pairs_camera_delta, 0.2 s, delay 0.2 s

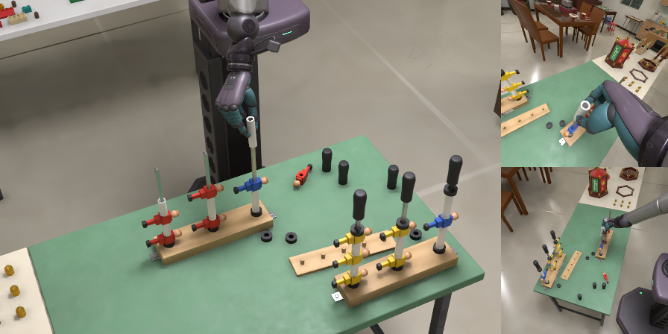R -1 -88 1794, 35 82 45, -59 57 -58, 6, tips 16 32 124, 16 59 125, 7 45 63, -10 43 56, -22 41 51. Base. Camera 1464, -4 -73 -68

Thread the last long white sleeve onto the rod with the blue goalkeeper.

position x=+4 y=+64 z=+57 rotation rx=-0.3 ry=+0.1 rz=-0.2 grip=-6 thumb thumb_x=+1 thumb_y=+16 thumb_z=-5 index index_x=+3 index_y=-17 index_z=-6 middle middle_x=+0 middle_y=-1 middle_z=+1 ring ring_x=+0 ring_y=+0 ring_z=+0 little little_x=+1 little_y=+0 little_z=+0 | base forward=+0 left=+0 turn_left=+0.0
